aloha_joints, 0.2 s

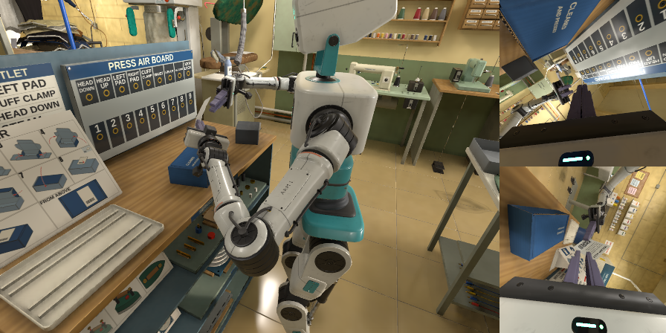R joints 62 73 -61 105 -24 53 2, 459 -149 218, 16 97 -19, -18 21 96, 14. L joints 46 56 -60 128 45 -6 1, 463 3 199, 48 -88 3, 82 45 35, 0. Torso joints 394. Base. Camera 142 832 525, 14 -86 -49, -98 -18 3
[0.794, 0.981, -1.048, 2.228, 0.781, -0.102, 0.011, 0.00, 1.085, 1.273, -1.064, 1.839, -0.419, 0.918, 0.034, 0.11, 0.394, 0.000, 0.000, 0.000]

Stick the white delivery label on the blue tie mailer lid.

[0.766, 0.963, -0.964, 2.260, 0.981, -0.241, 0.122, 0.00, 1.142, 1.175, -1.067, 1.735, -0.536, 1.046, -0.053, 0.09, 0.396, 0.000, 0.000, 0.000]
